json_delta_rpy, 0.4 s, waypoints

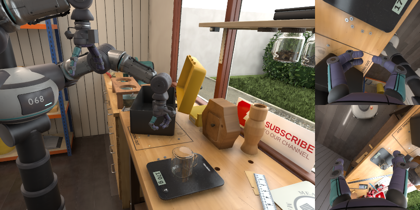R 324 23 357, 0 0 -100, 0 100 0, 83, tips 0 -50 96, 8 49 97, -8 49 97. L 453 211 124, 0 0 -100, -42 -91 0, 13, tips 0 13 84, 8 -12 84, -8 -12 85. Camera 722 -346 462, -42 83 -37, 89 46 3

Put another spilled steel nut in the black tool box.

{"right": {"position": {"x": 0.2, "y": 0.2, "z": 0.0}}, "left": {"position": {"x": 9.3, "y": -14.5, "z": -87.8}, "rotation": {"roll": -0.1, "pitch": -0.2, "yaw": -0.6}, "thumb": {"thumb_x": 0.0, "thumb_y": -0.6, "thumb_z": -0.8}, "index": {"index_x": 0.0, "index_y": 0.4, "index_z": -0.2}, "middle": {"middle_x": 0.0, "middle_y": -0.2, "middle_z": -0.7}}}
